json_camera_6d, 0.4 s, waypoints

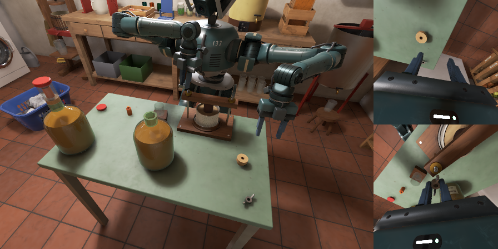R -9 -172 785, -12 79 60, 76 46 -45, 20. L 293 32 657, -6 86 50, 99 13 -11, 60. Base. Camera 1400, 2 -72 -69
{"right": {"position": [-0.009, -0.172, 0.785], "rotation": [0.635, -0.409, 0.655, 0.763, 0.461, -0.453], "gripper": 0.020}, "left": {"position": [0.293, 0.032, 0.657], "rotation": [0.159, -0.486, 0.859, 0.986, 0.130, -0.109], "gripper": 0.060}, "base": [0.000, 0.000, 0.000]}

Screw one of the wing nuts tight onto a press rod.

{"right": {"position": [-0.007, -0.174, 0.790], "rotation": [0.637, -0.409, 0.654, 0.763, 0.461, -0.454], "gripper": 0.001}, "left": {"position": [0.292, 0.032, 0.657], "rotation": [0.159, -0.486, 0.859, 0.986, 0.130, -0.109], "gripper": 0.060}, "base": [0.000, 0.000, 0.000]}
